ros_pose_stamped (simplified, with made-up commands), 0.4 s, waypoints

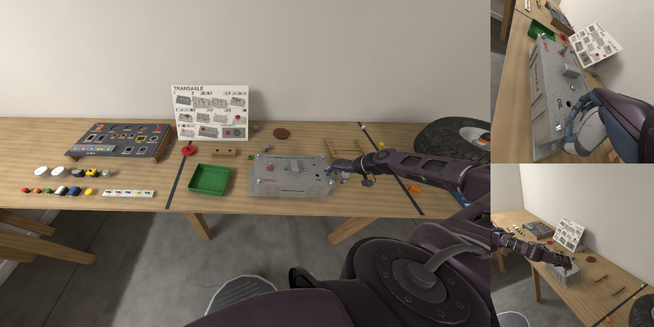R 359 -491 123, 0 0 -100, 92 40 0, 8, tips 15 22 91, 17 46 92, 5 37 54, -9 35 48, -18 35 44. Base. Head -20 50. Camera 122 -30 671, 60 -22 -77, -34 -94 0
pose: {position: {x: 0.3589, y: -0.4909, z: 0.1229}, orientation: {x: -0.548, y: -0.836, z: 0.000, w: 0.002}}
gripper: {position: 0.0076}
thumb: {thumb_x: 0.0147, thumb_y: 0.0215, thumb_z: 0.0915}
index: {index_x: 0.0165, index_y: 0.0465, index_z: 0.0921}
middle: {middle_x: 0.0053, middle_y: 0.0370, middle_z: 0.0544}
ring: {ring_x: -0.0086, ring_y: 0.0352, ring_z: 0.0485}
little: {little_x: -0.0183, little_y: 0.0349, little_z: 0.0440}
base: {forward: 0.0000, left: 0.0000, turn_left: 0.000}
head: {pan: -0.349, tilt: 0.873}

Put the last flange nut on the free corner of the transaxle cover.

pose: {position: {x: 0.3582, y: -0.4918, z: 0.1134}, orientation: {x: -0.548, y: -0.836, z: 0.000, w: 0.001}}
gripper: {position: 0.0000}
thumb: {thumb_x: 0.0140, thumb_y: 0.0239, thumb_z: 0.0894}
index: {index_x: 0.0173, index_y: 0.0401, index_z: 0.0888}
middle: {middle_x: 0.0053, middle_y: 0.0370, middle_z: 0.0543}
ring: {ring_x: -0.0086, ring_y: 0.0354, ring_z: 0.0485}
little: {little_x: -0.0178, little_y: 0.0344, little_z: 0.0439}
base: {forward: 0.0001, left: 0.0001, turn_left: 0.000}
